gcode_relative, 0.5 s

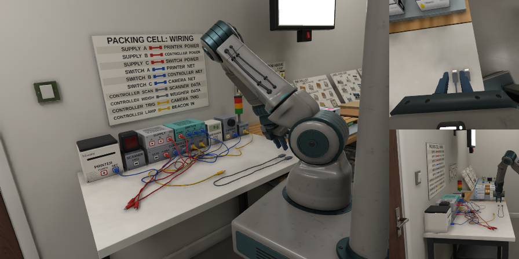R 333 -350 49, -11 -46 -88, -97 24 -1, 26. Base. Camera -139 569 415, 73 -64 -25, -68 -73 -10

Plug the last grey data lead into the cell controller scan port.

G91 G1 X0.6 Y6.5 Z-18.5 A0.2 B0.4 C0.4 S26.1
